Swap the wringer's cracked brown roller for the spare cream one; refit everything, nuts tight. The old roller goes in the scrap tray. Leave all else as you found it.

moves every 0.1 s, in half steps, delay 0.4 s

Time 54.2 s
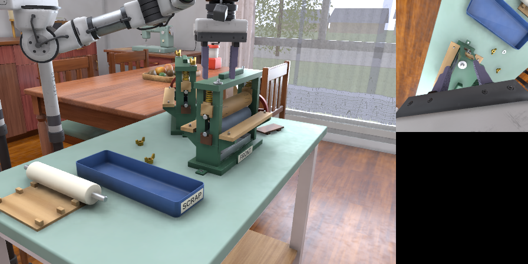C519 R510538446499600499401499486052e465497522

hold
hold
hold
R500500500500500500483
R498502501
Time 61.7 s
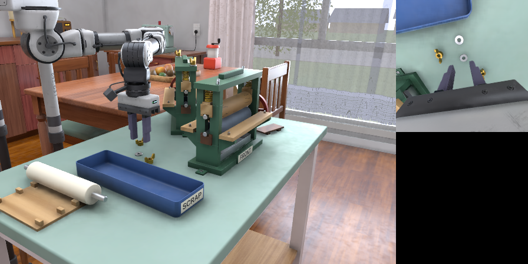C519 R459579470500600500415500553035e455517560

R597408505e505460477
R602414506500500500500e510462466
R608422504e513466459
R614432505500500500500e515472452
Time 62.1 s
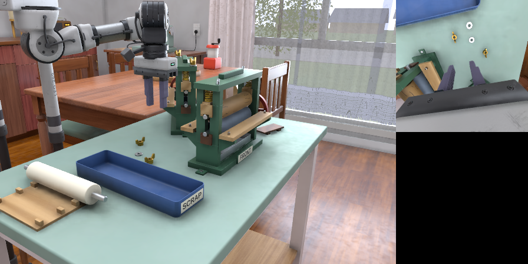C519 R474555471500600500415500553035e455507557

R617446506e520478442
R612466506e520486442
R596492503e517496448
R564522504e512512472
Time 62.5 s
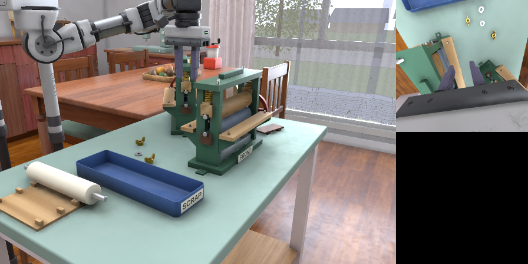C519 R496537472499600500415500553035e458500549

R536542502e507522493
R516542501e506520501
R506532501e502514506
hold
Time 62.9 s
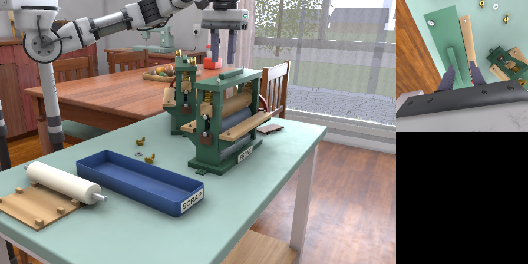C519 R517532473499600500415499553035e462499538

hold
hold
R500502500500500500465
hold
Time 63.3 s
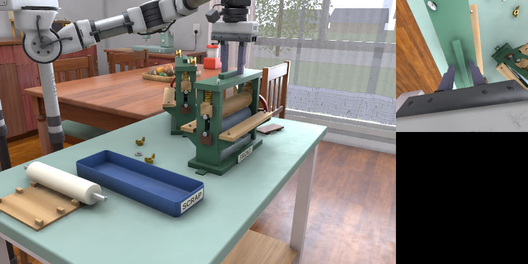C519 R520539474500600500415500553035e462502538

hold
hold
hold
hold
R499496498
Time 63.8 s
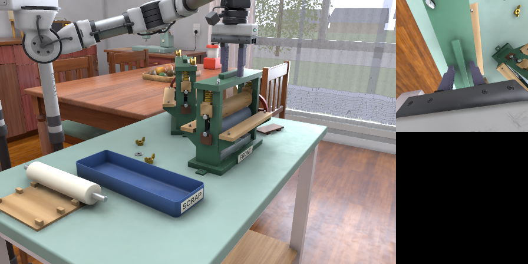C519 R520539474500600500415500553035e462502539

R497486500
R498474501
R498464501
R502456499
